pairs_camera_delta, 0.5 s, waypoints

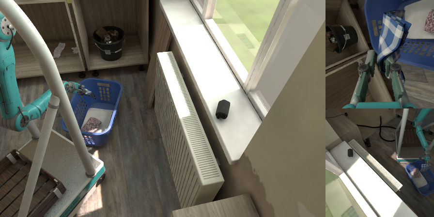R -578 -145 1741, 21 -4 98, -24 97 9, 16. Camera 1813, 5 -63 -77

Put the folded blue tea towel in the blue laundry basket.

position x=-27 y=+138 z=+141 rotation rx=-20.6 ry=-8.4 rz=+2.7 grip=-16
